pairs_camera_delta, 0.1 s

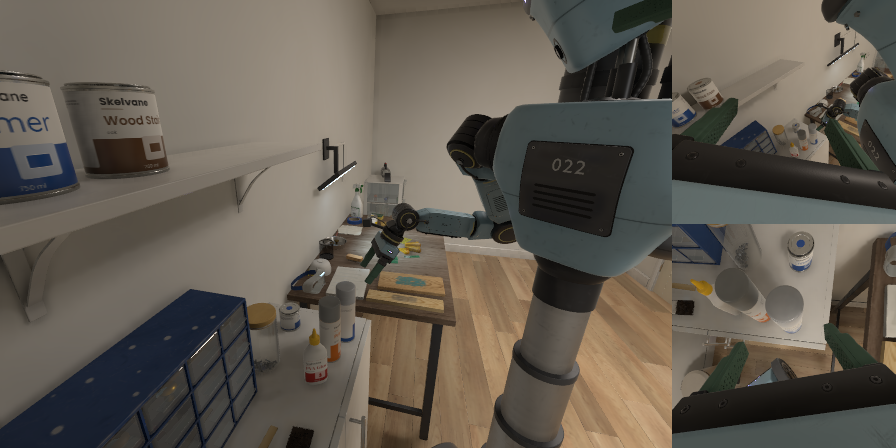R 97 148 940, -52 81 26, -5 -33 94, 96. L 251 -225 272, -56 -6 83, 79 25 55, 110. Camera 708, -1 -94 -34

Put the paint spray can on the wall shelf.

R: position x=-15 y=+25 z=+10 rotation rx=+0.0 ry=+1.9 rz=+0.7 | L: position x=+0 y=+0 z=+0
